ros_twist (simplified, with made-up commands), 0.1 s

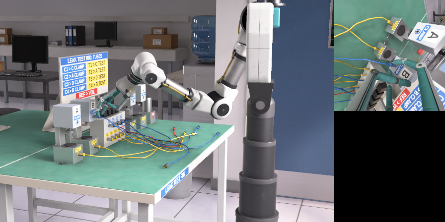R 639 -77 167, 66 -10 -74, 73 -12 67, 49, tips 0 53 154, 18 10 199, -17 10 200. Base. Camera -22 1854 562, 20 -96 -18, -98 -20 0

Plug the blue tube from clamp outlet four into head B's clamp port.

twist: {linear: {x: 0.001, y: -0.006, z: -0.005}, angular: {x: 0.00, y: 0.00, z: 0.00}}
gripper: {position: 0.049}
thumb: {thumb_x: 0.000, thumb_y: 0.000, thumb_z: 0.000}
index: {index_x: 0.000, index_y: 0.000, index_z: 0.000}
middle: {middle_x: 0.000, middle_y: 0.000, middle_z: 0.000}
cmd_vel: {linear: {x: 0.000, y: 0.000}, angular: {z: 0.00}}
